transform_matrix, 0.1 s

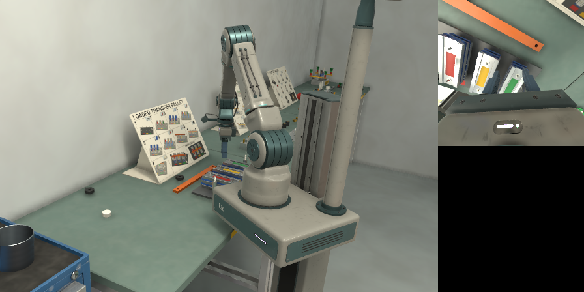R -90 -459 106, -2 3 -100, -49 -87 -1, 49. Base. Camera 806 856 691, -52 -79 -33, -85 53 7
matrix: 0.871 -0.491 -0.020 -0.090 -0.490 -0.871 0.026 -0.459 -0.030 -0.013 -0.999 0.106; gripper: 0.049
base: 0.000 0.000 0.000

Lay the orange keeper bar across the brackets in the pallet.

matrix: 0.978 -0.206 -0.018 -0.067 -0.206 -0.978 0.010 -0.471 -0.020 -0.006 -1.000 0.097; gripper: 0.043
